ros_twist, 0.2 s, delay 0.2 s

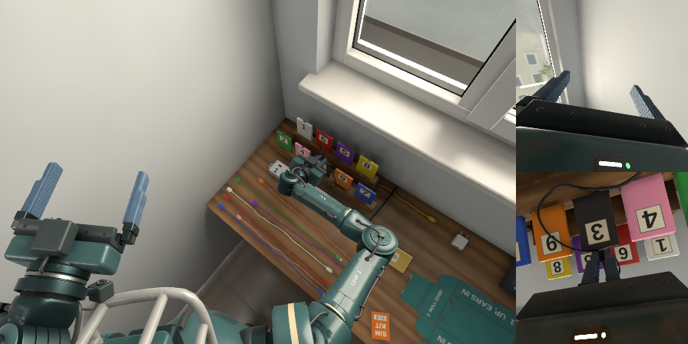R 588 -389 171, 55 -62 -56, 76 66 1, 11. L 321 0 802, 97 -20 -11, 22 95 21, 110. Base. Camera 120 -249 1142, 43 8 -90, -13 -98 -15

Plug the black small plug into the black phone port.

right_twist: {linear: {x: 0.002, y: -0.002, z: -0.029}, angular: {x: 0.07, y: 0.07, z: 0.00}}
right_gripper: {position: 0.000}
left_twist: {linear: {x: 0.000, y: 0.000, z: 0.000}, angular: {x: 0.00, y: 0.00, z: 0.00}}
left_gripper: {position: 0.110}
cmd_vel: {linear: {x: 0.000, y: 0.000}, angular: {z: 0.00}}
